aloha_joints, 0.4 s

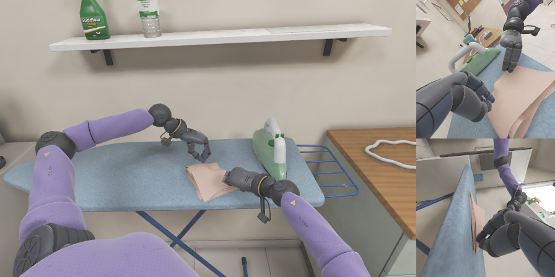R joints 95 -11 -85 50 -40 29 75, 596 260 900, 42 65 -64, -48 75 45, 0, tips 17 37 104, 26 43 107, 7 43 107. L joints -38 106 60 99 110 -53 -15, 576 385 943, 8 -4 -100, -82 57 -9, 0, tips 17 -38 102, 26 -45 107, 7 -45 107. Torso joints 184. Camera 143 -130 1420, 58 63 -51, 72 -70 -5
[-0.672, 1.853, 1.040, 1.734, 1.915, -0.917, -0.257, 0.00, 0.017, -0.038, 0.102, 0.026, -0.045, 0.107, 0.007, -0.045, 0.107, 1.665, -0.200, -1.476, 0.866, -0.691, 0.510, 1.300, 0.00, 0.017, 0.037, 0.104, 0.026, 0.043, 0.107, 0.007, 0.043, 0.107, 0.184]

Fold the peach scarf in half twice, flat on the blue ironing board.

[-0.685, 1.796, 1.015, 1.766, 1.896, -0.893, -0.289, 0.00, 0.017, -0.036, 0.103, 0.026, -0.044, 0.107, 0.007, -0.046, 0.107, 1.664, -0.200, -1.479, 0.865, -0.693, 0.510, 1.300, 0.00, 0.018, 0.048, 0.100, 0.026, 0.034, 0.102, 0.007, 0.038, 0.104, 0.183]
